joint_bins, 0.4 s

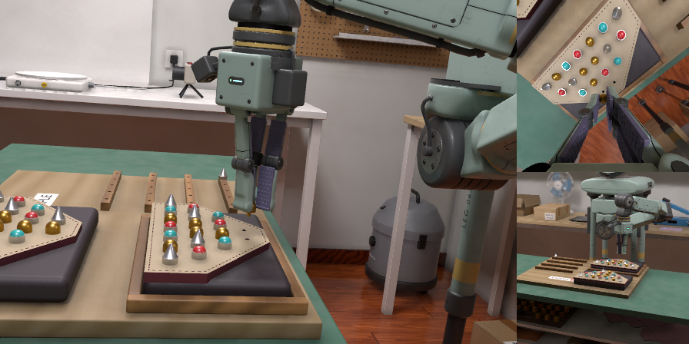R joints -91 109 68 112 64 102 14, 578 200 105, 0 0 -100, -67 -74 0, 11. Torso joints 552. Camera 671 789 258, -16 -96 -21, -99 15 9

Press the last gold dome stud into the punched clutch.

126 122 136 136 136 121 126 0 128
